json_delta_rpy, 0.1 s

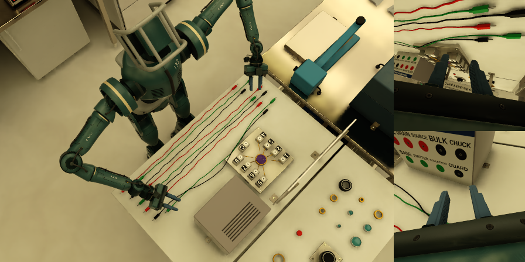R 501 -317 109, 78 42 -47, 52 -84 12, 35. L 349 380 132, 52 -45 -72, 53 83 -13, 36. Base. Camera 786 -447 1783, -27 25 -93, 69 72 -1

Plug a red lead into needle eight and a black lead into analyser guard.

{"right": {"position": {"x": 4.7, "y": -8.9, "z": -4.4}, "rotation": {"roll": 2.5, "pitch": 2.4, "yaw": -5.9}}, "left": {"position": {"x": 3.1, "y": 11.8, "z": -5.2}, "rotation": {"roll": -1.4, "pitch": -0.8, "yaw": 6.9}}}
